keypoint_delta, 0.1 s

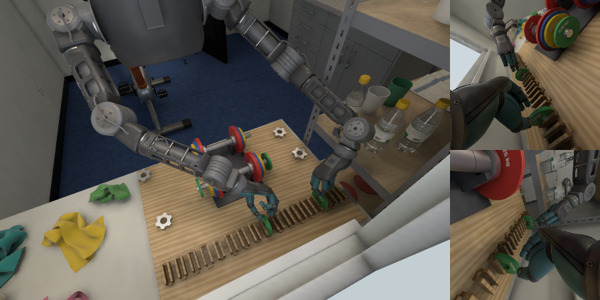R 84 679 286, 25 77 -59, 92 0 39, 22, tips 15 28 124, 23 65 125, 6 66 125, -10 40 66. L 293 674 364, 13 94 -32, 92 1 40, 21, tips 15 -29 124, 24 -65 125, 6 -65 125, -10 -40 66. Base. Camera 788, -5 77 64, 100 7 0

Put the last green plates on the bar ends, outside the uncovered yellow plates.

R501500498495501499504501502i500500500m500501500r500500500 L499500500501500500501500500t500500500m500500500r500500500 B500500500
